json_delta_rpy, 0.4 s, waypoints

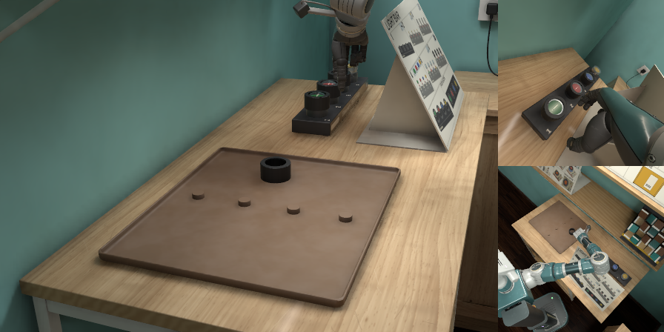R 144 -576 123, -1 -1 -100, -84 -53 1, 66, tips 15 6 124, 24 88 126, 6 87 126, -10 40 66, -22 39 60. Base. Camera 1321 112 494, -71 -58 -39, -62 78 -3

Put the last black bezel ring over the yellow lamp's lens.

{"arm": {"position": {"x": 121.4, "y": 30.0, "z": -1.8}, "rotation": {"roll": 0.2, "pitch": -0.2, "yaw": 25.4}, "thumb": {"thumb_x": 0.2, "thumb_y": 0.2, "thumb_z": 0.0}, "index": {"index_x": 0.5, "index_y": -0.7, "index_z": 0.0}, "middle": {"middle_x": 0.0, "middle_y": -0.2, "middle_z": 0.0}, "little": {"little_x": 0.2, "little_y": 0.0, "little_z": -0.4}}}
